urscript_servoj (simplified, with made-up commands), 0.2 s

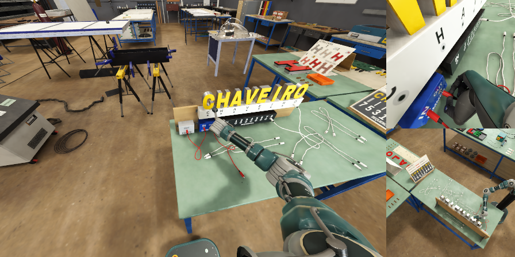R joints 41 38 -50 78 21 -67 131, 680 -260 42, 53 35 -77, 19 -94 -30, 1, tips 18 34 106, 18 56 109, 6 44 65, -10 43 58, -22 41 53. Torso joints 765. Base. Head -11 46. Camera 132 -21 668, 68 -14 -72, -20 -98 0
servoj([0.7218, 0.6645, -0.8721, 1.3662, 0.3642, -1.1779, 2.2870])
rq_move(253)
set_thumb([0.018, 0.034, 0.106])
set_index([0.018, 0.056, 0.109])
set_middle([0.006, 0.044, 0.065])
set_ring([-0.010, 0.043, 0.058])
set_little([-0.022, 0.041, 0.053])
set_torso([0.765])
set_base([0.000, 0.000, 0.0000])
set_head([-0.2001, 0.7989])

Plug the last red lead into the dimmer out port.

servoj([0.7233, 0.6627, -0.8721, 1.3644, 0.3636, -1.1774, 2.2870])
rq_move(255)
set_thumb([0.018, 0.041, 0.102])
set_index([0.019, 0.049, 0.105])
set_middle([0.006, 0.045, 0.064])
set_ring([-0.010, 0.043, 0.057])
set_little([-0.021, 0.042, 0.052])
set_base([0.000, 0.000, 0.0004])
set_head([-0.1988, 0.7992])
